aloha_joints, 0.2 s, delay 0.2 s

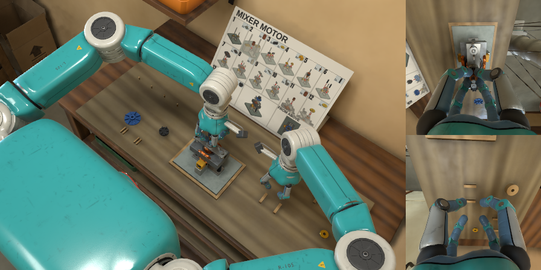R joints 95 69 -91 108 103 -77 99, 446 -268 120, -1 1 -100, 73 -68 -1, 37, tips 0 -25 123, 24 0 123, 0 25 123, -25 0 124. L joints 108 19 -81 80 -72 85 -54, 414 -55 171, -1 0 -100, -71 -70 1, 9, tips 0 11 122, 11 0 122, 0 -11 123, -11 0 122. Torso joints 437. Base. Camera -55 -352 1034, 45 31 -84, 64 -77 6
[1.888, 0.330, -1.417, 1.389, -1.257, 1.477, -0.940, 0.07, 0.000, 0.011, 0.122, 0.011, 0.000, 0.122, 0.000, -0.011, 0.123, -0.011, 0.000, 0.122, 1.656, 1.201, -1.580, 1.885, 1.792, -1.343, 1.720, 0.29, 0.000, -0.025, 0.123, 0.024, 0.000, 0.123, 0.000, 0.025, 0.123, -0.025, 0.000, 0.124, 0.437, 0.000, 0.000, 0.000]

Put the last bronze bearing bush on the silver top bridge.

[1.899, 0.331, -1.440, 1.391, -1.243, 1.457, -0.945, 0.00, 0.000, -0.001, 0.115, -0.008, 0.002, 0.111, -0.001, 0.006, 0.113, 0.007, 0.002, 0.111, 1.656, 1.201, -1.580, 1.885, 1.792, -1.342, 1.720, 0.29, 0.000, -0.025, 0.123, 0.025, 0.000, 0.123, 0.000, 0.025, 0.123, -0.025, 0.000, 0.123, 0.437, 0.000, 0.000, 0.000]
